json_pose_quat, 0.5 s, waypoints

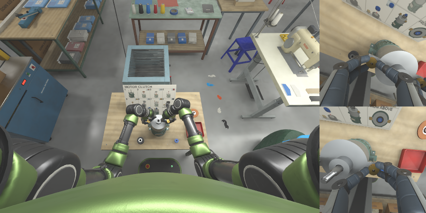R 429 -61 940, 1 -1 -100, 23 -97 1, 13, tips 0 -16 145, 12 14 146, -12 16 146. L 429 79 941, -1 1 -100, 34 -94 -1, 13, tips 0 15 145, 12 -15 146, -12 -15 146. Base. Head 0 63. Camera 96 0 1824, 45 0 -89, 0 -100 0
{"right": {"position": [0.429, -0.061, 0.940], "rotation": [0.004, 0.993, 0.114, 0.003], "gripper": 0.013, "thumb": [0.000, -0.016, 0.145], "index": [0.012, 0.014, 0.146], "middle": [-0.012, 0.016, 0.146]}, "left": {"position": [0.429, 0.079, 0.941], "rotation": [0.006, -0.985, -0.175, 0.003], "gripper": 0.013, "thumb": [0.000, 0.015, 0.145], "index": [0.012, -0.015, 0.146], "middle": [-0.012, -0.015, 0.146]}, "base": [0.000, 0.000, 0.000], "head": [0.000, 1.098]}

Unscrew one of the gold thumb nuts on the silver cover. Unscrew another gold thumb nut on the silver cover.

{"right": {"position": [0.429, -0.062, 0.941], "rotation": [0.001, 0.925, 0.380, -0.001], "gripper": 0.000, "thumb": [0.000, 0.001, 0.137], "index": [0.012, 0.002, 0.141], "middle": [-0.012, 0.003, 0.141]}, "left": {"rotation": [0.002, -0.901, -0.433, -0.001], "gripper": 0.000, "thumb": [0.000, -0.005, 0.135], "index": [0.012, -0.001, 0.140], "middle": [-0.012, 0.000, 0.140]}, "base": [-0.001, 0.000, 0.000]}
